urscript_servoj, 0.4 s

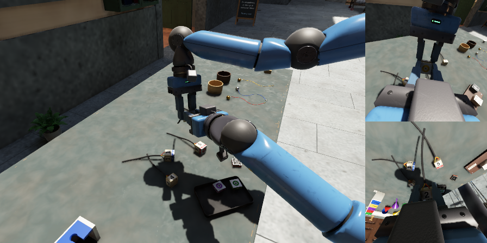R joints -2 60 35 14 -105 48, 692 -146 166, -18 24 -96, -70 -71 -4, 30. L joints -23 20 86 32 -41 -35, 665 -119 186, 67 -67 -33, -71 -70 -3, 28. Torso joints 674. Camera 508 401 550, 28 -77 -58, -94 -35 1
servoj([-0.0264, 1.0511, 0.6028, 0.2502, -1.8247, 0.8437]) # right
rq_move(175) # right
servoj([-0.4036, 0.3480, 1.4988, 0.5610, -0.7206, -0.6078]) # left
rq_move(180) # left
set_torso([0.674])

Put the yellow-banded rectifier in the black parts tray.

servoj([-0.0262, 1.0369, 0.6307, 0.2383, -1.8258, 0.8437]) # right
rq_move(212) # right
servoj([-0.4012, 0.3232, 1.5615, 0.5320, -0.7506, -0.5785]) # left
rq_move(212) # left
